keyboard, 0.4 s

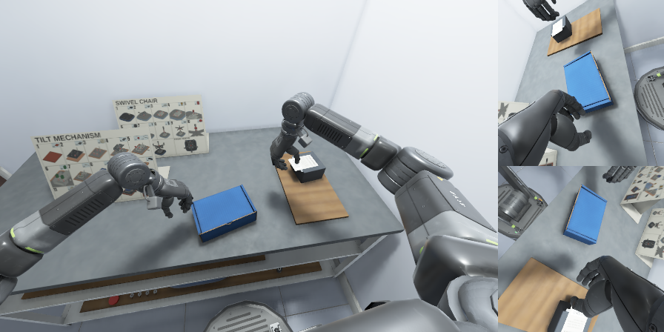R 151 475 478, 52 85 11, -85 53 -5, 30, tips 15 24 124, 21 69 125, 4 69 125, -13 70 121, -28 73 109. L -230 533 316, -20 97 -17, -75 -26 -61, 30, tips 15 -24 125, 21 -70 125, 4 -70 125, -12 -70 122, -28 -72 109. Base. Head -14 45. Camera 1442, 0 71 70, 100 0 0

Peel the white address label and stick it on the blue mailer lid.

R> d21 f35 w85 i7 q16 l9 L> x1
